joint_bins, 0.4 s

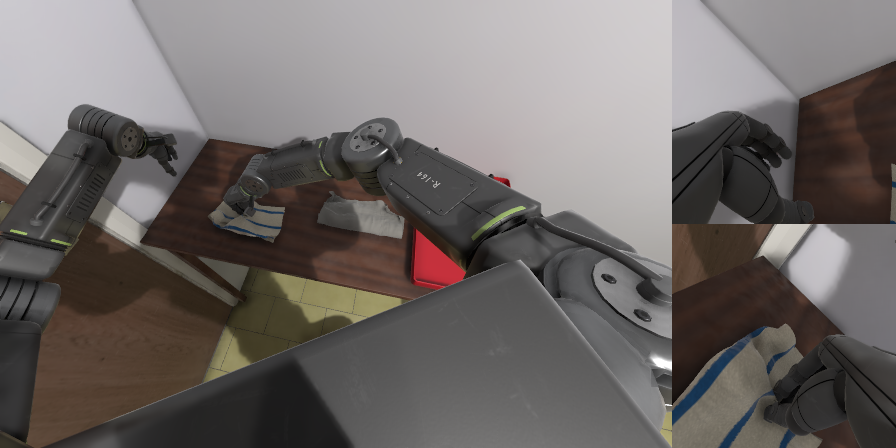R joints 74 1 -115 53 92 -24 -1, 578 95 23, 0 0 -100, 56 83 -1, 0, tips 13 29 105, 17 42 106, 3 42 106, -11 39 102, -23 39 92. L joints 59 32 -53 76 39 -69 34, 671 209 172, 0 0 -100, -100 0 0, 43, tips 13 -11 105, 18 -67 105, 3 -67 105, -10 -67 102, -23 -69 92. Torso joints 778. Base. Camera 119 -22 631, 47 -17 -87, -34 -94 0

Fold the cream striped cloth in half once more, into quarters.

129 129 129 130 127 127 129 0 128 128 128 128 128 128 128 128 128 128 128 128 128 128 128 128 128 128 128 128 128 128 135 128 128 128 128 128 128 128 128 128 128 128 128 128 128 128 128 128 128 128
